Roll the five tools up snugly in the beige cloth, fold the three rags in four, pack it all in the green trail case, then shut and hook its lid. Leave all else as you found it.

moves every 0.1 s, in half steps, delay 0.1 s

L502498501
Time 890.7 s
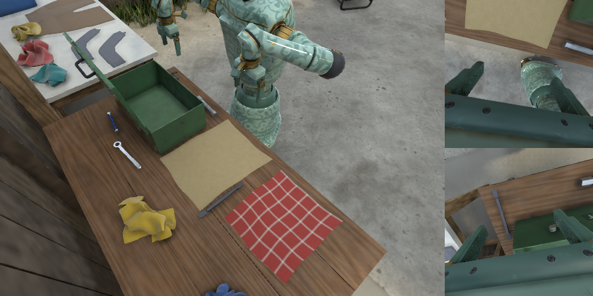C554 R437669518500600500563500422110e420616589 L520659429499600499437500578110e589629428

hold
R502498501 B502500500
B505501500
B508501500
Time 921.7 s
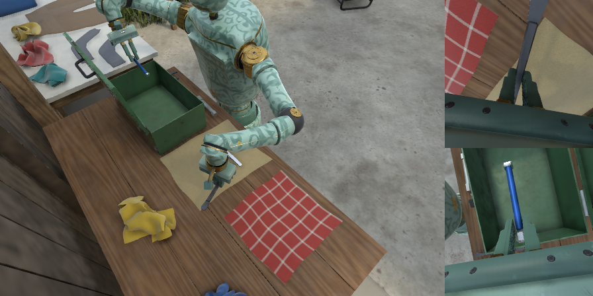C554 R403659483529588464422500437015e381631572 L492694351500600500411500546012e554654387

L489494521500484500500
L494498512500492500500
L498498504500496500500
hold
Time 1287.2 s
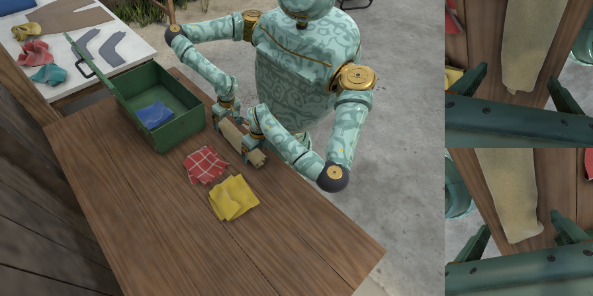C554 R501707430501600500420501441100e452632480 L529707390500600500580500560100e575656335

R502530501 L502528501
R503522499 L502520501
hold
R500502500 L500502500
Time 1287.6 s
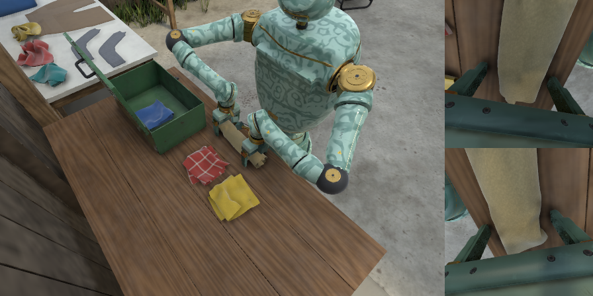C554 R501714430501600500420501441100e453636479 L529713390500600500580500560100e577661336

hold
hold
R502500501500500500485 L502500501500500500485
hold
hold
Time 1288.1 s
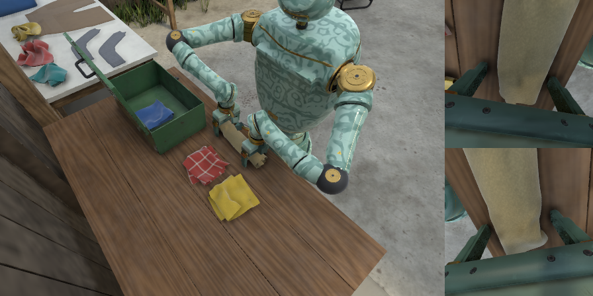C554 R501714430501600500420501441088e453636479 L528713390500600500580500560098e577661336

hold
R500498500500500500485 L500498500500500500485
hold
hold
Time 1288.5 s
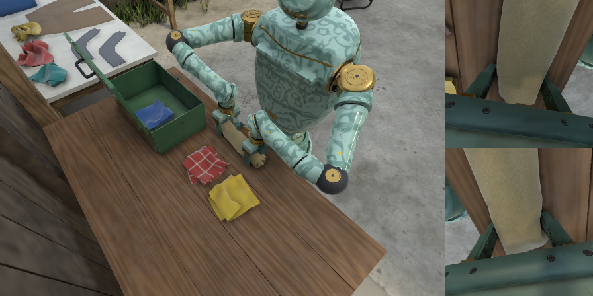C554 R502714430501600500420501440070e453636479 L529713390500600500580500560070e577661336

R501500503500500500485 L501500503500500500485
hold
hold
R500498500
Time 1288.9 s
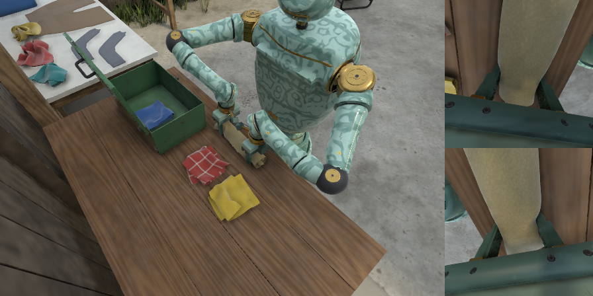C554 R501715430501600500420501440055e453636479 L529714390500600500580500560055e577661336

R500498500499500502490 L500498500500500500490
R500498500499500502490 L500498500500500500490
R502500501500500500495 L500500500500500500495
hold
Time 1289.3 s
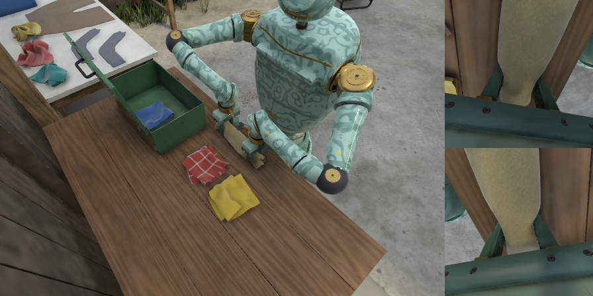C554 R501714430500600500420500440044e453636479 L529713390500600500580500560045e577661336

hold
hold
R500500500500500500490 L500498500500500500490
R500500500500500500490 L500498500500500500490
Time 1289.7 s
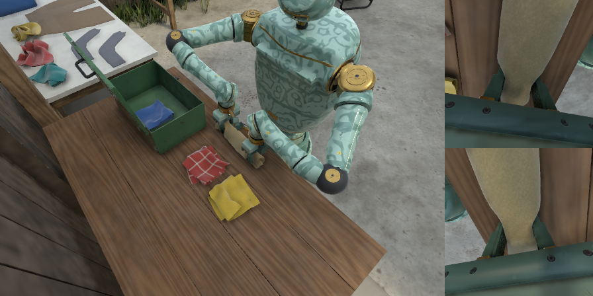C554 R502714430501600500420500441034e453636479 L528713390500600500580500560030e577661336

R500500500500500500495 L502500501500500500497
hold
hold
R500500500500500500490 L500500500500500500490
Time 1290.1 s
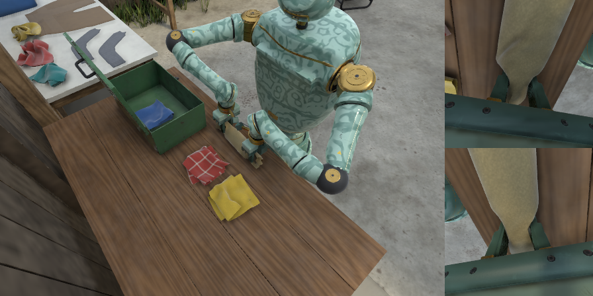C554 R502714430501600500420500440033e453636479 L529713390500600500580500560028e577661336

L500500500500500500490
R501500498499500502490 L500500500500500500490
R501500498499500502490 L500500500500500500490
R501500498500500500490 L502500501500500500490
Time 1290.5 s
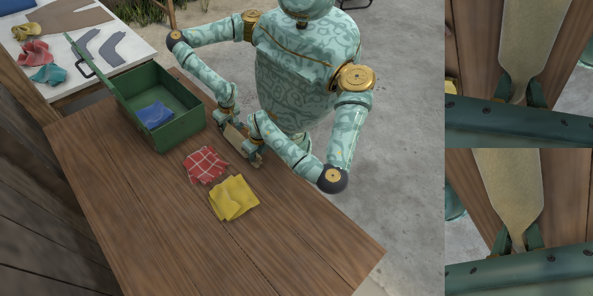C554 R501714430500600500420500441021e453636479 L528713390500600500580500560022e577661336

R501500498500500500490
R503500499498500499490
R503500499498500499490
R502500501500500500490
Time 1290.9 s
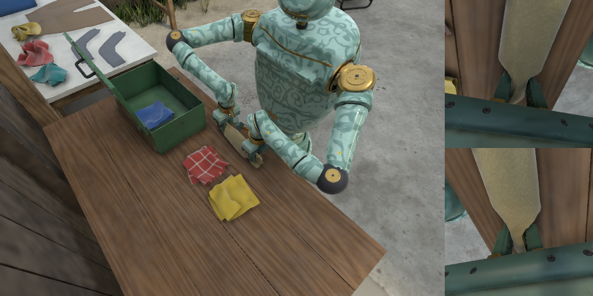C554 R501714430500600500419500441020e453636479 L529713390500600500580500560022e577661336

hold
L500500500
hold
R501500498
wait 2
R501496498 L500496500
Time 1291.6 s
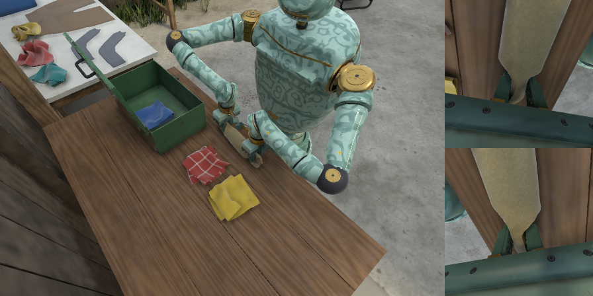C554 R501714430500600500419500441020e453636479 L529713390500600500580500560022e577661336

R503492499 L500492500
R502488501 L499488502
R500484500 L501486503
R500482500498498499500 L501484503
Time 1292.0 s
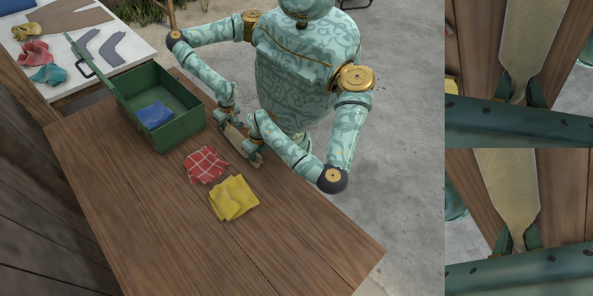C554 R501713430500600500419500441020e453636479 L529712390500600500580500560022e577660336

R503482499 L499482502
R502482501 L499482502499502502500
R502482501 L501484503
R501486498 L501486503
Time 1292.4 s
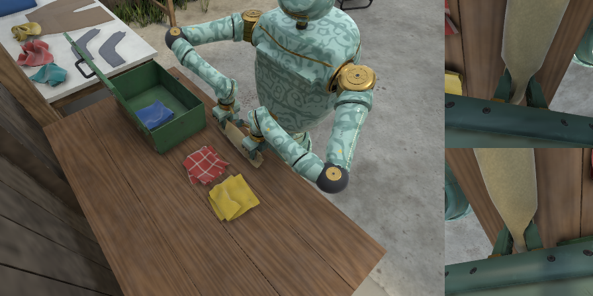C554 R501710430501600499420500441020e452634480 L529709390500600500581501559022e576658335

R501490498 L500490500
L499494502
R502496501
hold
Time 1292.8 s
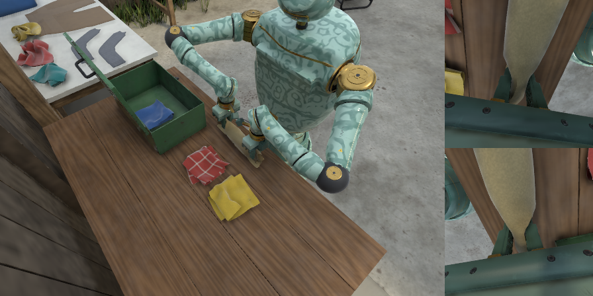C554 R501708430500600500420500441020e452632480 L529708390500600500581501559022e575656335

hold
R503480499 L501480503
R503462499500498500500 L499464502e493478496
R501446498 L499448502500498500500e490466493
R501438498500498500500 L499438502e487452491
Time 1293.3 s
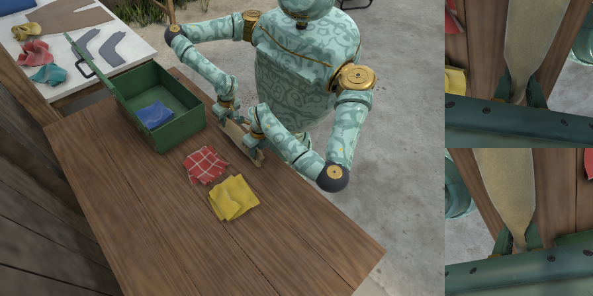C554 R501705430500600500420500440020e452630480 L529704390499600499581501559022e575654334

R499434497 L497432501502498501500e488446492
R499432497500498500500 L499432502503498499500e490446493
R499432497 L499432502e491446495
R499432497500496500500 L497432501500498500500e489444499
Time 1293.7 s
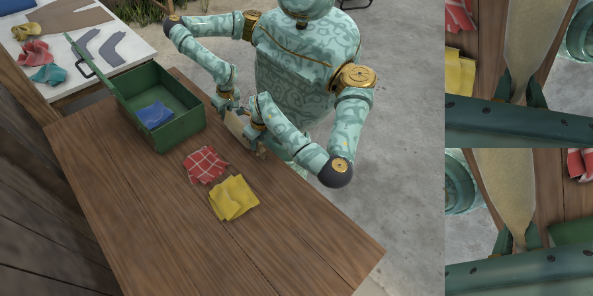C554 R501692429500600500420500440019e452622482 L529691390500600500580500560022e573644333

R496432494 L496432500500496500500e495444497
R493432492500496500500 L495432497e496444500
R489432490 L489430495500496500500e497444501
R488432489500496500500 L488432494
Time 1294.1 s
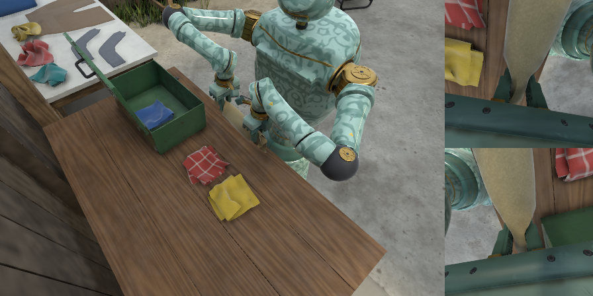C554 R499678429500600500421500438019e453614484 L528678390500600500579500561022e572632332

R487434487 L486434493500496500500
R485436486500496500500 L485436490
R480440481 L482438486501496503500
R477444479497496501500 L477442484
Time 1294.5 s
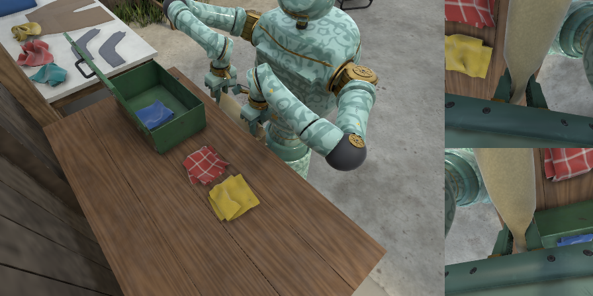C554 R496665426500600501423501437019e455606486 L526664388501600500578499563022e572621333

R473450477 L473448482
R473456477 L471456481500498500500
R476466481500498500500 L473464482
R481474484 L480474486
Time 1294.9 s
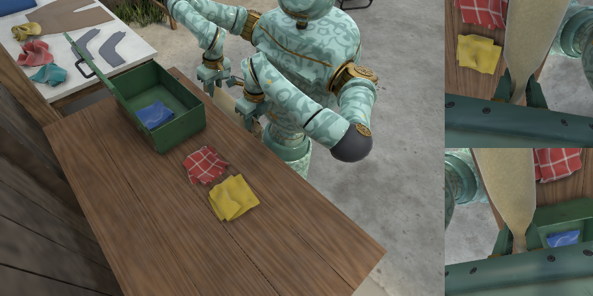C554 R490654421500600500423500436019e457601486 L521654384500600500577500564022e572614334

R491484491 L490484493499498502500
L496492498
hold
R502496501500498500500
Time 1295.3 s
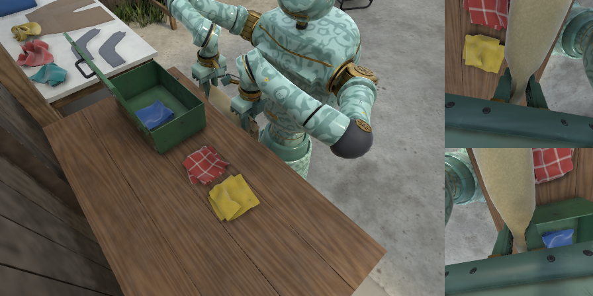C554 R488651419500600500424500435020e458599486 L518651382500600500576500565022e571612335

hold
hold
hold
hold
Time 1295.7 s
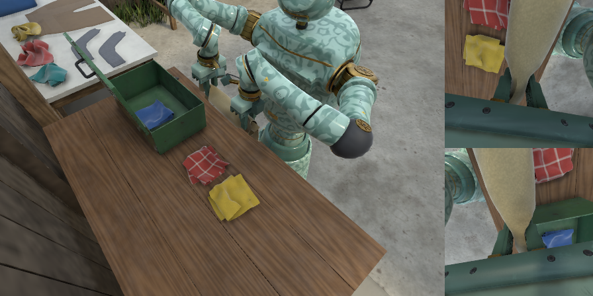C554 R488651419500600500424500435020e458599486 L518651382500600500576500565022e571612335

hold
B500498500
B500496500
B501495500
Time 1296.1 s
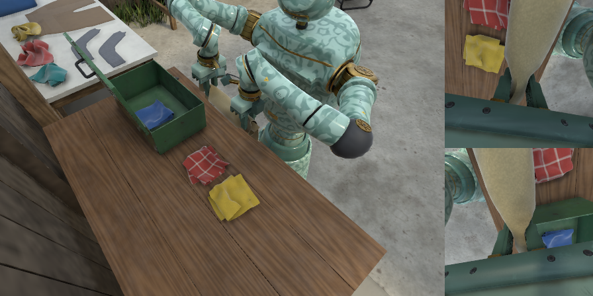C554 R488651419500600500424500435020e458599486 L518651382500600500576500565022e571612335

B501494500
B501493500
B501492500
B501492500
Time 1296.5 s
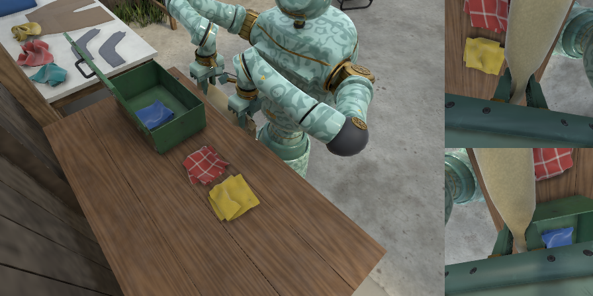C554 R486651421500600500424500435020e456599488 L516651383500600500576500565022e569612337

R502498501 B501491500
B501490500
B501489500
B501489500
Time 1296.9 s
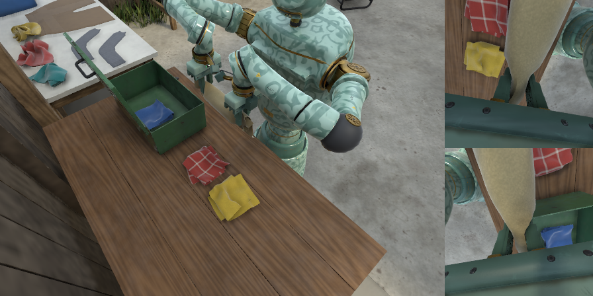C554 R483651424500600500424500435020e453599491 L513651386500600500576500565022e566612340

B501490500
B501490500
B501490500
B501491500
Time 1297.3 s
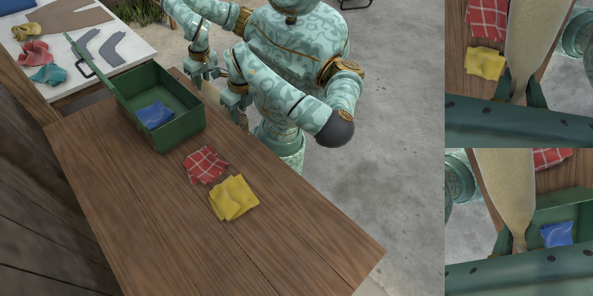C554 R480651427500600500424500435020e450599494 L510651390500600500576500565022e563612343

B501491500
B501492500
B501494500
B501495500
